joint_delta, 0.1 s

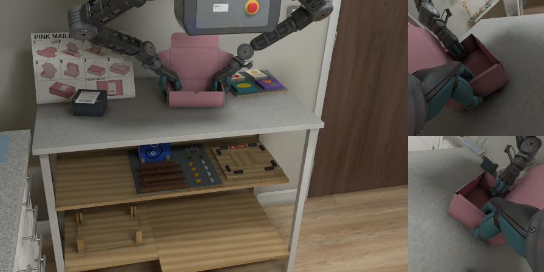R joints 56 50 -111 107 69 -21 -28, 316 -109 921, -1 0 -100, 7 100 0, 3, tips 16 39 123, 21 58 124, 5 57 123, -13 56 120. L joints 43 48 -88 98 89 -39 -65, 354 119 926, 1 -1 -100, 16 99 -1, 23, tips 16 -31 123, 21 -68 125, 4 -69 125, -13 -68 121. Torso joints 754. Base. Camera -1503 495 1732, 85 -25 -47, -26 -96 4

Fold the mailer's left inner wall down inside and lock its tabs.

R498498498495499500499497t495523489i499483492m500492495r500496498 L501502500500498499502485t501484495i499513497m501506498r500503499 B500500500
